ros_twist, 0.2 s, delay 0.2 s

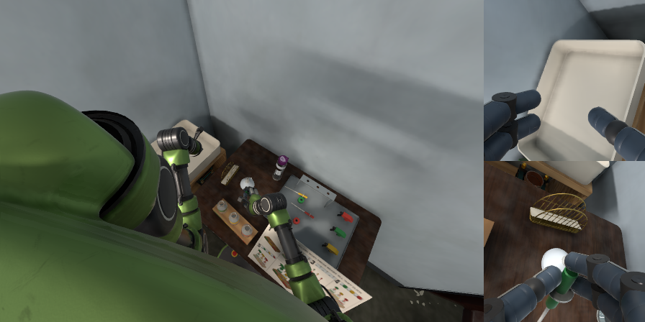R 376 173 221, 48 60 -64, 80 0 60, 4, tips 0 -11 146, 12 9 147, -12 12 148. L 399 482 411, 46 63 -63, 14 -75 -65, 40, tips 0 29 145, 12 -28 146, -12 -27 147. Base. Camera 91 35 1043, 45 26 -86, 50 -87 0

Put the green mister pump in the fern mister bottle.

right_twist: {linear: {x: -0.121, y: 0.133, z: 0.132}, angular: {x: 0.63, y: 0.19, z: 0.01}}
right_gripper: {position: 0.000}
right_thumb: {thumb_x: 0.000, thumb_y: 0.000, thumb_z: 0.000}
right_index: {index_x: 0.000, index_y: 0.000, index_z: 0.000}
right_middle: {middle_x: 0.000, middle_y: 0.000, middle_z: 0.000}
left_twist: {linear: {x: 0.000, y: 0.000, z: 0.000}, angular: {x: 0.00, y: 0.00, z: 0.00}}
left_gripper: {position: 0.040}
left_thumb: {thumb_x: 0.000, thumb_y: 0.000, thumb_z: 0.000}
left_index: {index_x: 0.000, index_y: 0.000, index_z: 0.000}
left_middle: {middle_x: 0.000, middle_y: 0.000, middle_z: 0.000}
cmd_vel: {linear: {x: 0.000, y: 0.000}, angular: {z: 0.00}}
